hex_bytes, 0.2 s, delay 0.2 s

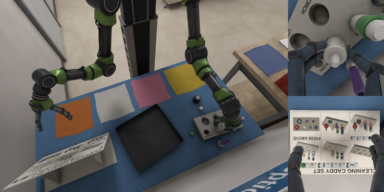R -476 681 214, 21 83 -51, 89 5 44, 126, tips 0 -75 146, 12 74 147, -12 74 147. L 450 849 233, 0 100 -1, 79 0 -62, 35, tips 0 27 145, 12 -25 147, -12 -26 147. Base. Camera 1738, -2 88 47, 100 3 0

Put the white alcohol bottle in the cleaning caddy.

800800800800800800000800800800800800800800800800800800800800800800A688008338038007D88038007D5809800800800
